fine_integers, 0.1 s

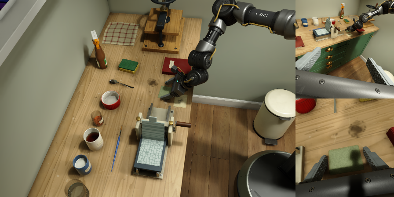R 453 -645 17, 46 -56 -69, -75 -66 3, 85. L 444 73 331, 8 -92 -39, -100 -7 -4, 110. Camera 924 24 1068, -28 -52 -81, -83 55 -7
45340,-64481,1678,23773,-10671,9994,8529,44410,7276,33141,15497,-14799,10658,11000

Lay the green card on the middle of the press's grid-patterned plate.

43740,-65890,1362,23802,-10569,9834,8501,44516,7308,33114,15509,-14790,10657,11000
